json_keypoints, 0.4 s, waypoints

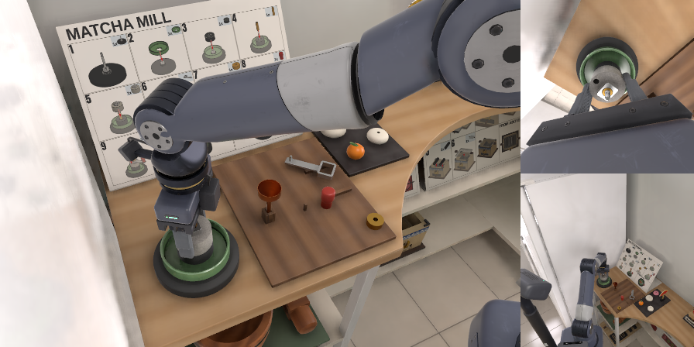R 601 -126 76, 0 -1 -100, -3 -100 1, 57. Camera 453 244 596, 9 -70 -71, -99 -14 1
{"arm": {"points": [600.9, -125.7, 195.8, 601.9, -87.8, 75.5, 599.6, -165.0, 76.0]}}

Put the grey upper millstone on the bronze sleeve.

{"arm": {"points": [601.0, -125.3, 195.0, 602.1, -81.4, 74.7, 599.4, -170.6, 75.2]}}
